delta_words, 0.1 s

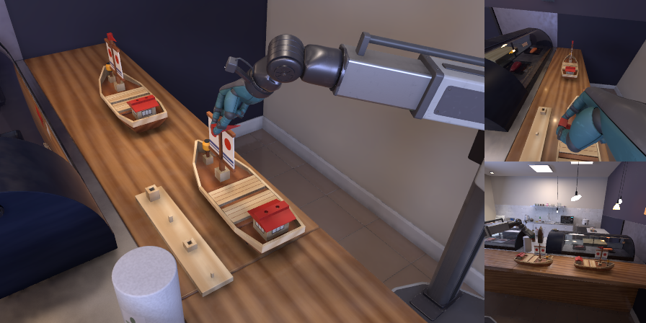R -55 494 793, -44 85 -27, -32 13 94, 0, tips 15 38 121, 16 63 122, 7 33 70, -8 28 65, -17 31 56. Base. Camera 787, 0 60 80, 100 0 0

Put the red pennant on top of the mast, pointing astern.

R up 4 away 24 cw 14 tipright 1t501511496i501489497m500500500r500500499l500500501 B500500500
